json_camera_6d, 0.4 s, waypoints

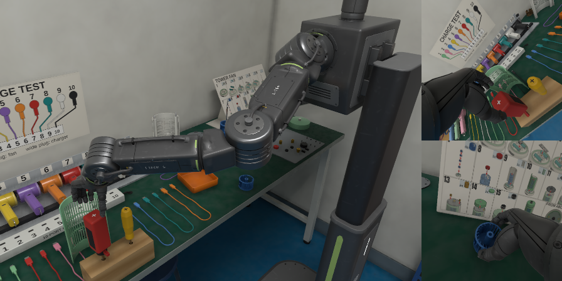R 259 -77 1722, -38 89 27, -45 -43 78, 51, tips 13 7 105, 20 71 105, 6 71 105, -8 34 50, -18 33 45. L -283 158 804, -8 91 42, 67 36 -65, 61, tips 13 -3 104, 18 -76 105, 4 -76 106, -10 -76 102, -23 -75 92. Base. Camera 1582, 2 -88 -48
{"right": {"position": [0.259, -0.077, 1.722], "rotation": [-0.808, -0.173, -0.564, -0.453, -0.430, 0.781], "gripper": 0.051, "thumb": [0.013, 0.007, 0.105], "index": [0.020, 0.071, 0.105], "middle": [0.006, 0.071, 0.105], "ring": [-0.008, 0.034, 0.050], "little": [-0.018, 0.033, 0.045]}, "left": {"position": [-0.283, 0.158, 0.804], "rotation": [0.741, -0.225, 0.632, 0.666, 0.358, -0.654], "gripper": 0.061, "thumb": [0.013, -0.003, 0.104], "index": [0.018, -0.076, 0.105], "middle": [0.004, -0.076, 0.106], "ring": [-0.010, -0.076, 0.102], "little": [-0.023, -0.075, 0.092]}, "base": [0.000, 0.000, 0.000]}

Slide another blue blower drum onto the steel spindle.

{"right": {"position": [0.250, -0.145, 1.671], "rotation": [-0.791, -0.167, -0.588, -0.480, -0.426, 0.767], "gripper": 0.037, "thumb": [0.013, 0.023, 0.103], "index": [0.020, 0.062, 0.105], "middle": [0.005, 0.063, 0.104], "ring": [-0.008, 0.034, 0.049], "little": [-0.018, 0.034, 0.044]}, "left": {"position": [-0.282, 0.158, 0.803], "rotation": [0.741, -0.225, 0.632, 0.666, 0.358, -0.654], "gripper": 0.061, "thumb": [0.013, -0.002, 0.105], "index": [0.018, -0.076, 0.106], "middle": [0.004, -0.077, 0.106], "ring": [-0.010, -0.077, 0.102], "little": [-0.023, -0.077, 0.091]}, "base": [0.000, 0.000, 0.000]}
